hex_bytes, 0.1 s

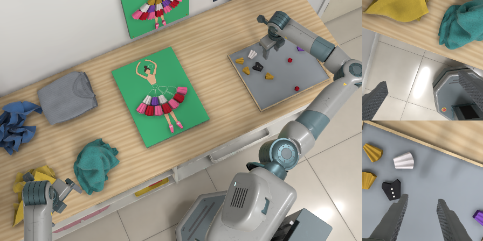R 384 1597 901, 8 99 6, 80 -10 60, 52. L -412 1375 186, 0 100 0, 59 0 81, 128. Base. Camera 2479, -1 94 34, 100 1 0

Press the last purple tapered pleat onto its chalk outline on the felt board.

7DA95283A7EE7EB8CC970800800800800800800000800800800
